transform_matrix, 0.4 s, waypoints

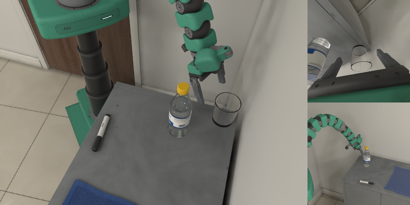R 646 235 996, 37 15 -92, -35 94 1, 104. Camera 1063 -174 1648, -55 27 -79, 45 90 0
matrix: -0.859 -0.353 0.370 0.646 -0.321 0.935 0.148 0.235 -0.398 0.008 -0.917 0.996; gripper: 0.104

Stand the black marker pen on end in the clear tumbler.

matrix: -0.940 -0.063 0.336 0.580 -0.054 0.998 0.037 0.172 -0.338 0.017 -0.941 0.993; gripper: 0.097
